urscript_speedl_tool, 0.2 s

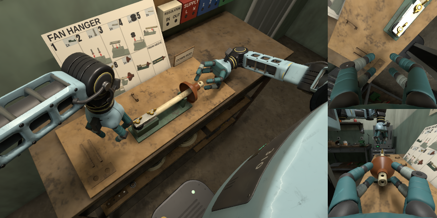R 176 519 473, -78 0 -62, -62 0 78, 38, tips 18 -27 131, 19 27 131, -19 27 131, -19 -27 131. L -122 467 224, 0 100 0, 97 0 -24, 30, tips 19 23 131, 19 -23 131, -19 -23 131, -19 23 131. Base. Camera 625, 4 84 54, 100 -5 0

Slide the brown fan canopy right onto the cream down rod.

speedl(in_tool([0.106, 0.001, -0.118, 0.00, 0.00, 0.00]), a=5) # right
rq_move(169) # right
set_thumb([0.000, 0.000, 0.000]) # right
set_index([0.000, 0.000, 0.000]) # right
set_middle([0.000, 0.000, 0.000]) # right
set_ring([0.000, 0.000, 0.000]) # right
speedl(in_tool([0.000, 0.000, 0.000, 0.00, 0.00, 0.00]), a=5) # left
rq_move(186) # left
set_thumb([0.000, 0.000, 0.000]) # left
set_index([0.000, 0.000, 0.000]) # left
set_middle([0.000, 0.000, 0.000]) # left
set_ring([0.000, 0.000, 0.000]) # left
set_base([0.000, 0.000, 0.00])
